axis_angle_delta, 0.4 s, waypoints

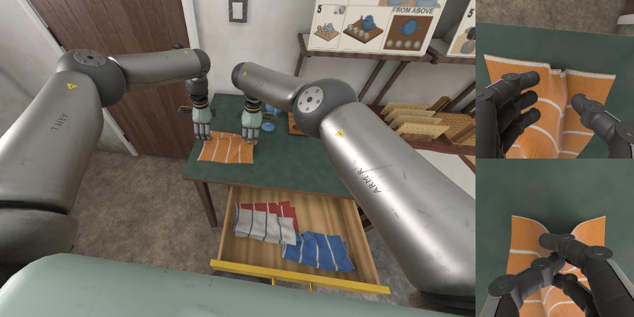R 668 26 856, -2 0 -100, -100 -1 2, 0, tips 0 2 141, 23 -6 143, 0 18 148, -23 -4 143. L 677 222 851, 0 0 -100, 100 0 0, 35, tips 0 27 145, 23 -24 147, 0 -26 147, -23 -22 147. Base. Camera 132 11 1384, 62 8 -78, 13 -99 0

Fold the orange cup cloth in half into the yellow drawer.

right position: 0.0 0.0 0.0; gripper: 0.0; thumb: 0.0 0.7 -0.4; index: 0.0 0.0 0.0; middle: 0.0 -1.2 -0.4; ring: 0.0 0.0 0.0
left position: 0.2 -0.6 -1.1; rotation: 0.52 -0.55 0.66 0.1; gripper: 3.8; thumb: 0.0 0.3 0.0; index: 0.0 -0.2 0.0; middle: 0.0 -0.1 0.0; ring: 0.0 -0.4 0.0
base: 0.0 0.0 0.0
